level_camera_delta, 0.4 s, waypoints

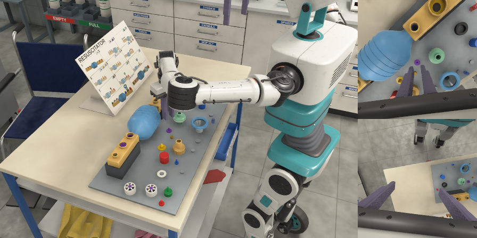R 235 601 1405, 0 100 0, -64 0 -77, 128. L -51 886 1095, 0 100 0, 81 0 59, 20. Base. Camera 984, -1 64 77, 100 1 0

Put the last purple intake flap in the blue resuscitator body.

R500500500 L500566499500500500500 B500500500
